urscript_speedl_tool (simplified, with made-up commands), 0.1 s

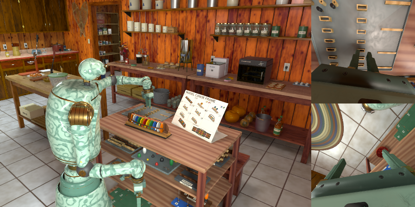R -97 951 1052, 0 100 0, -15 0 99, 110. L -57 667 1817, 8 99 7, 65 0 -76, 22. Base. Camera 1569, 0 34 94, 100 0 0

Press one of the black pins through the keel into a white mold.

right: speedl(in_tool([0.000, 0.000, 0.000, 0.00, 0.00, 0.00]), a=5)
right: rq_move(0)
left: speedl(in_tool([0.143, -0.116, 0.037, 0.17, 0.14, -1.06]), a=5)
left: rq_move(205)
set_base([0.000, 0.000, 0.00])
